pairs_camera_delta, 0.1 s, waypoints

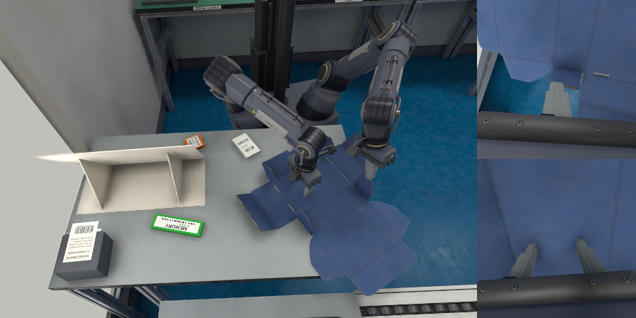R 205 87 1012, 4 59 81, 50 69 -52, 60. L 398 47 921, 18 75 63, -48 -49 73, 0. Base. Camera 891, -4 -59 -81

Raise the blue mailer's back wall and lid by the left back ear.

R: position x=+0 y=+7 z=+10 rotation rx=-0.4 ry=+0.3 rz=+0.0 grip=+1 | L: position x=+9 y=+22 z=-5 rotation rx=+1.0 ry=-0.5 rz=+0.3 grip=+1 | base forward=+0 left=+0 turn_left=+0.0
